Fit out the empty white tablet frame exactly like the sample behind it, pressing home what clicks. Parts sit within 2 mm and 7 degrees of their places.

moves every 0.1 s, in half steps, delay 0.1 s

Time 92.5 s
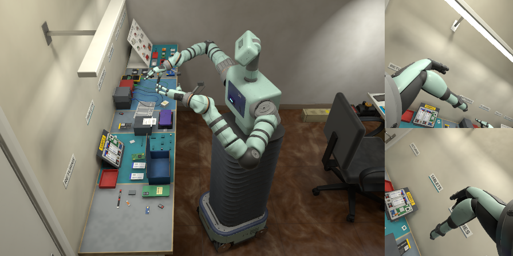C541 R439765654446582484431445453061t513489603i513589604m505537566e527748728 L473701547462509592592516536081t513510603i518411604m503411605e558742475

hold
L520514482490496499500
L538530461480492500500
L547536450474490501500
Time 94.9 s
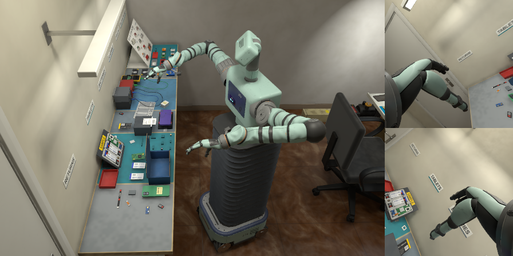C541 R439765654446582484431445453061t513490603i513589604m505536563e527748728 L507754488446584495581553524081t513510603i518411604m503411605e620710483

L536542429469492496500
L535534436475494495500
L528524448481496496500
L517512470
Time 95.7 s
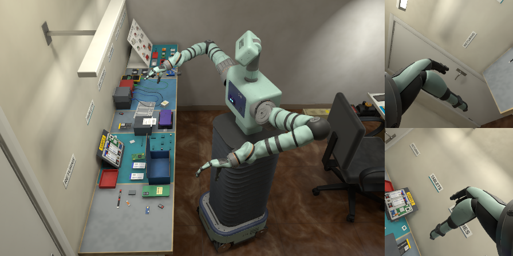C541 R439764654446582484431445453061t513490603i513589604m505536563e527748728 L516764470450582474582555515081t513510603i518411604m503411605e623710485

hold
L502494500
hold
hold
hold
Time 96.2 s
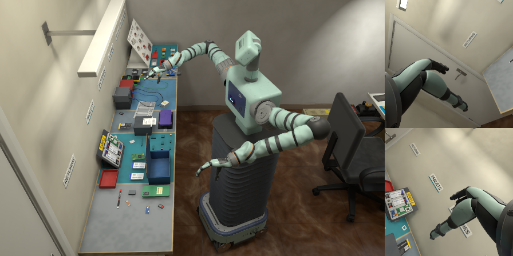C541 R439764654446582484431445453061t513490603i513589604m505536563e527748728 L516764470450582473582555516081t513510603i518411604m503411605e623709485

B502503502
B509511509
B519521519
B527531528
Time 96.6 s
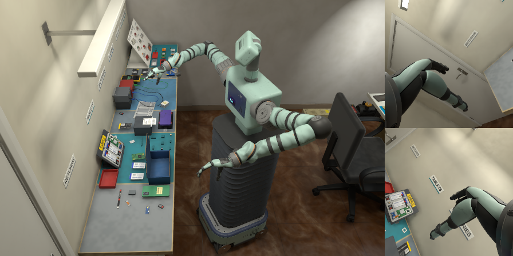C541 R437764647446582481432444452061t513490603i513589604m505536563e521748721 L519762465451582471582555517081t513510603i518411604m503411605e625709481

B533539534
B536543537
L500502492500500500500 B537544538
R504496504500500500500 B534541536
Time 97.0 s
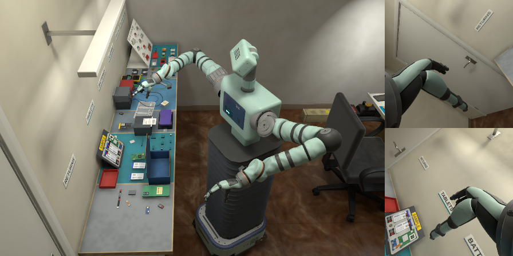C541 R425765604449583477438445444061t513490603i513589604m505536563e501748691 L526764432455583467579554527081t513510603i518411604m503411605e631710464

B529535531
B522526523
L505490516 B513515513
hold
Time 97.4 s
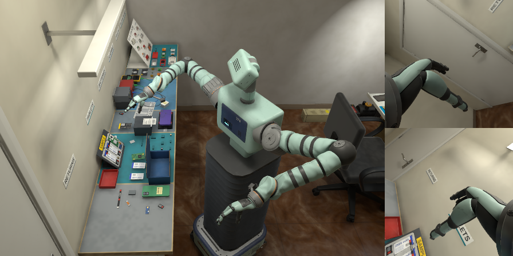C541 R421764578451583473442446439061t513490603i513589604m505536563e491748671 L535764414457583464577555533081t513510603i518411604m503411605e637709454

hold
hold
hold
hold
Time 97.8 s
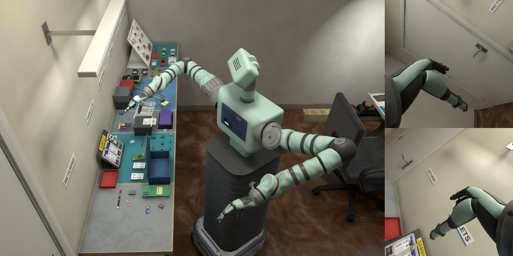C541 R421764581450582472442445440061t513490603i513589604m505536563e491748671 L535763417457582463577555532081t513510603i518411604m503411605e637709454

hold
hold
hold
hold
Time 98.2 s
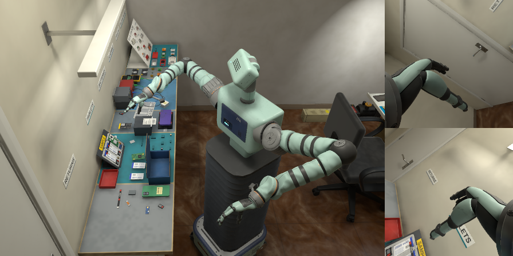C541 R421764579451583473442445440061t513490603i513589604m505536563e491748670 L535764415457583463577555533081t513510603i518411604m503411605e637709454

R510506477t500501500i500498500
R520514442498500502500t500507501i500493501
R524520420494502501500t500510499i500489496
R525526410492504497500t500512494i500485488e433534447
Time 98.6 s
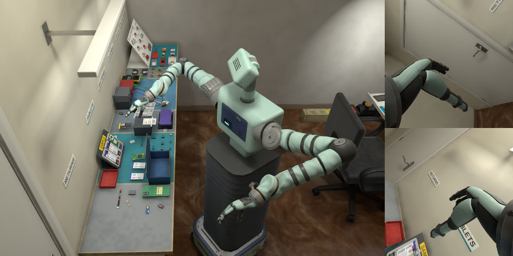C541 R424768569450582472442444441050t513496604i513581604m505536563e483748665 L535763416457582463577555532081t513510603i518411604m503411605e637709454

R525532408492506495500t500513487i500488487
R527536410490508495500t500510488i500490491
R527542412489508493500t500511492i501490497
R526546416489510493500t500510497i501491500
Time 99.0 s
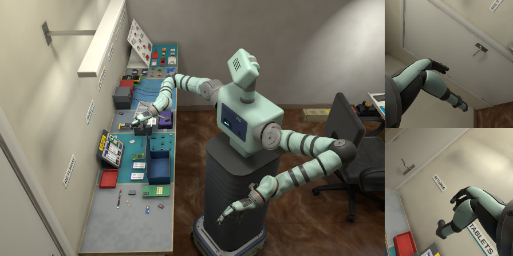C541 R429777549451581469436442449028t513510592i513565592m505536563e469769648 L534764416457582463577555532081t513510603i518411604m503411605e637709453

R524550418489510491500t501508499i501495500
R522554420489512487500t500503500i500497500
R519560425489512485500t500501500
R517564429492512483500e514562415
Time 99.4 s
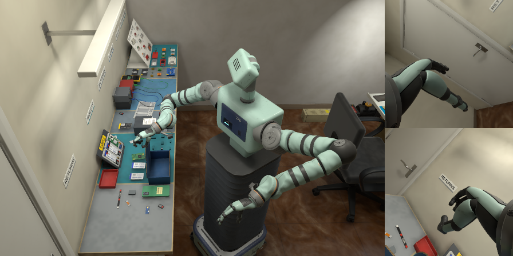C541 R434790531456583467426445460018t513517591i514559592m505536563e469790625 L535764416457582463577555532081t513510603i518411604m503411605e637709454

R514566433494514481500t500503500e518552417
R514570437494516479500t500502499i500496499m500500499e524548422
R512572441494516477500i500500499m500500499e527540426
R509576445497516474500i500501500m499500500e529532430
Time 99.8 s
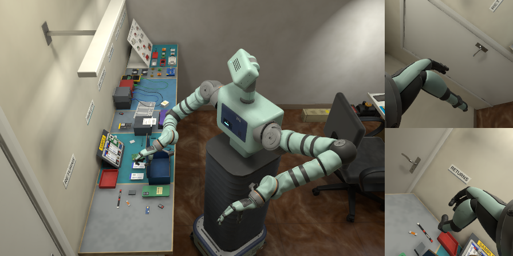C541 R437806516465588468415456472015t513520590i514557591m505536562e473801608 L535764416457582463577555532081t513510603i518411604m503411605e637709454

R509580449501518472500m500500501e529526432
R506582454503518472500e526520434
R504586460503518470500e526514440
R503590464505518470500e524508442
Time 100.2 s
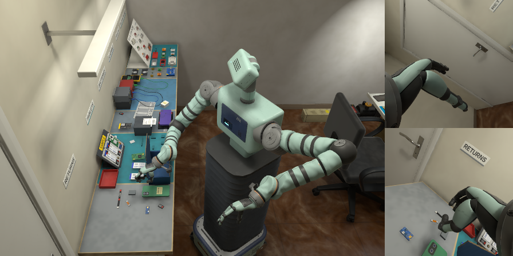C541 R438823506479594472405474483015t513520590i514559592m505536563e478804596 L535764416457582463577555533081t513510603i518411604m503411605e637709454

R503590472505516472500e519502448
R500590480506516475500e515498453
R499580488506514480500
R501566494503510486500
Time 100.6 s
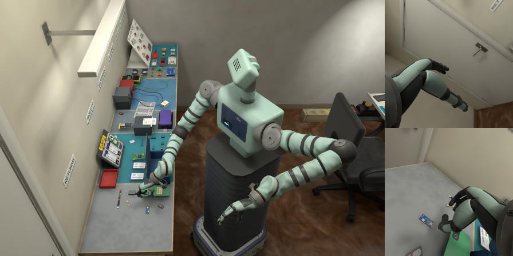C541 R439846499497598479400496496016t513520590i514559592m505536563e483805582 L535764416457582463577555533081t513510603i518411604m503411605e637709454

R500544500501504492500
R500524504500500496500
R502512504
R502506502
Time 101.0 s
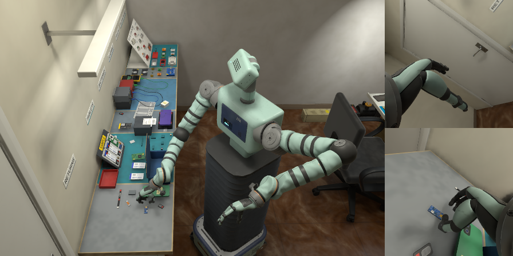C541 R439854499500598480400500498016t513520590i514559592m505536563e484805580 L535764416457582463577555532081t513510603i518411604m503411605e637709454

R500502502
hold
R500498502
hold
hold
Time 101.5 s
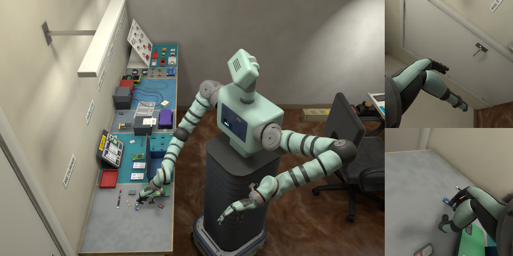C541 R439855499500598480400500498016t513520590i514559592m505536563e484805580 L535764416457582463577555532081t513510603i518411604m503411605e637709454

hold
hold
R500498504
hold
R500496504
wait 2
R500498502
R498490502502500500500
R494472501504500500500
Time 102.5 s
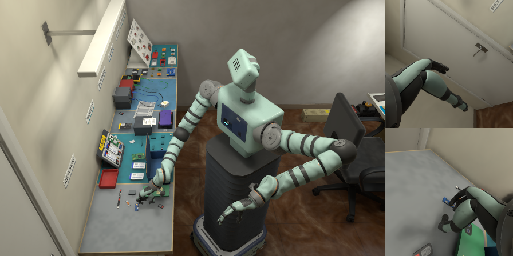C541 R439854499500598481400500498016t513520590i514559592m505536563e484805580 L535764416457582463577555532081t513510603i518411604m503411605e637709454

R482468502508498501500
R469478507516494502500
R459492510520492502500
R450508513520490502500
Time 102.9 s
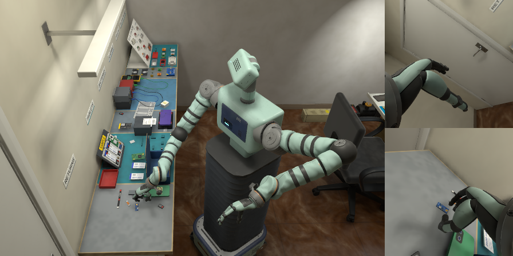C541 R434850500500599489400500495016t513520590i514559592m505536563e482802578 L535764416457582463577555532081t513510603i518411604m503411605e637709454

R456516514516492502500
R475516512510496501500
R489512509504498500500
R495508506500498500500
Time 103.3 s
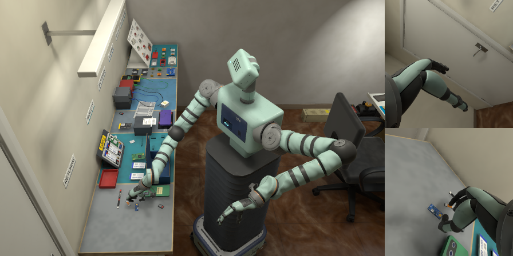C541 R426854502500600500401500490016t513520590i514559592m505536563e478797573 L534764416457582463577555532081t513510603i518411604m503411605e637709454

R500504504500498500500
R500500504
hold
hold
hold
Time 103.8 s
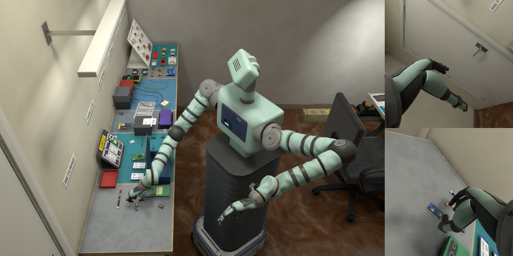C541 R426855503500600500401500489016t513520590i514559592m505536563e478797573 L535764416457582463577555532081t513510603i518411604m503411605e637709454

R500508498
R499520492
R499524492
R503522494
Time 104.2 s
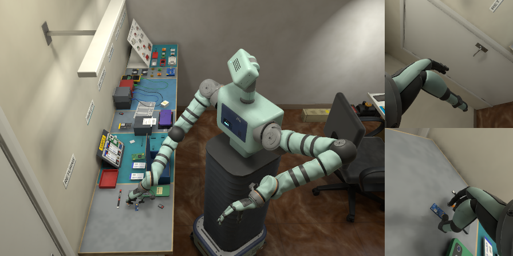C541 R425859501500600500401500489016t513520590i514559592m505536563e479796570 L535764416457582463577555532081t513510603i518411604m503411605e637709454

R502516498
R502512500
R500508502
R500504504
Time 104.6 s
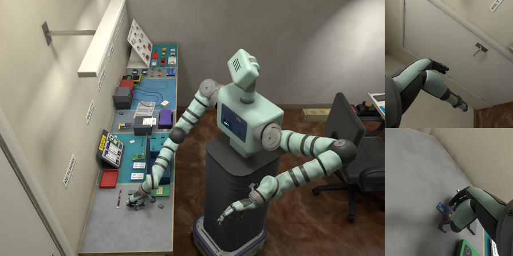C541 R425862500500600500401500489016t513520590i514559592m505536563e479795568 L535764416457582463577555532081t513510603i518411604m503411605e637709454

hold
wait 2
Rt501504500i500495500
hold
Ri501495500
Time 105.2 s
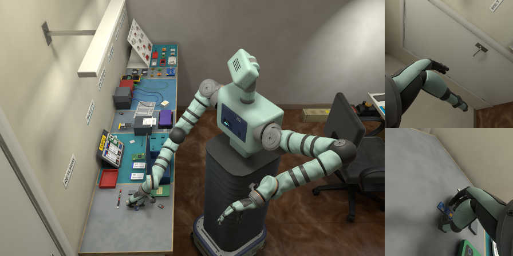C541 R425863500500600500401500489013t514521590i514557592m505536563e480795567 L535764416457582463577555532081t513510603i518411604m503411605e637709454

Rt501503500i501495500
Ri500495500
Rt500502500i500495500
Rt500503500i501495500
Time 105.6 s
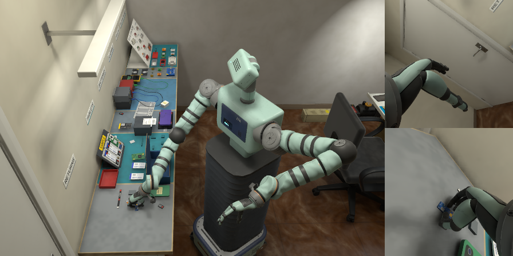C541 R425863500500600500401500489006t515525590i515551592m505536563e480795567 L535764416457582463577555532081t513510603i518411604m503411605e637709454

Rt500503500i501495500
Rt500503501i501495500
Rt500503500i501495499
Rt500504500i500500499
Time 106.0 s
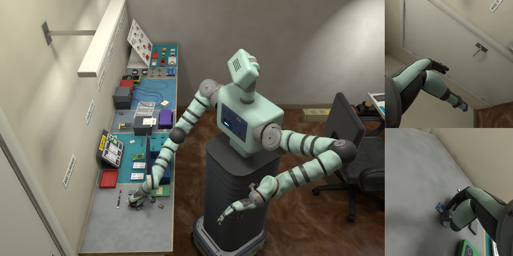C541 R425863500500600500401500489000t515528591i516545592m505536563e480795567 L535764416457582463577555532081t513510603i518411604m503411605e637709454

Rt500504500
Rt500504500i499502500
Rt500504500
R502494502t500504500
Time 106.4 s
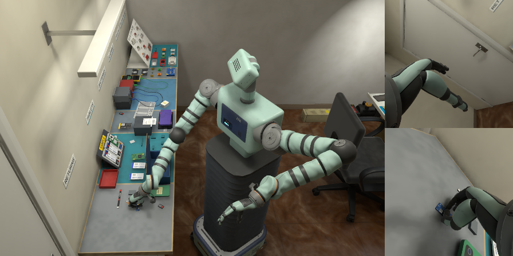C541 R425863500500600500401500489000t515533590i516546591m505536563e480795567 L535764416457582463577555532081t513510603i518411604m503411605e637709454

R502488502t500499500
R500484502t500502499i500497499m500500498
R500482504t500503498i501495498m500500497e491496507
R502478504
